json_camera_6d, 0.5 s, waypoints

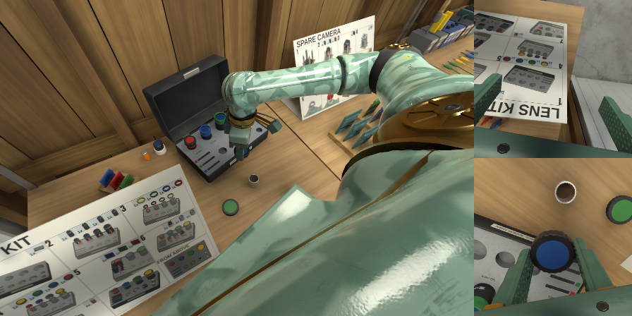R 13 -25 630, 0 58 82, -18 80 -57, 46. L -414 192 252, 0 58 81, -91 34 -25, 110. Base. Head -42 55. Camera 1444, 0 -57 -82
{"right": {"position": [0.013, -0.025, 0.630], "rotation": [0.983, 0.147, -0.109, -0.183, 0.804, -0.566], "gripper": 0.046}, "left": {"position": [-0.414, 0.192, 0.252], "rotation": [0.418, 0.740, -0.527, -0.908, 0.339, -0.245], "gripper": 0.110}, "base": [0.000, 0.000, 0.000], "head": [-0.734, 0.959]}

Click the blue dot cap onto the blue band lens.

{"right": {"position": [-0.086, -0.128, 0.678], "rotation": [0.980, 0.162, -0.115, -0.198, 0.805, -0.559], "gripper": 0.036}, "left": {"position": [-0.414, 0.192, 0.252], "rotation": [0.418, 0.740, -0.527, -0.908, 0.339, -0.245], "gripper": 0.110}, "base": [0.000, 0.000, -0.001], "head": [-0.732, 0.958]}
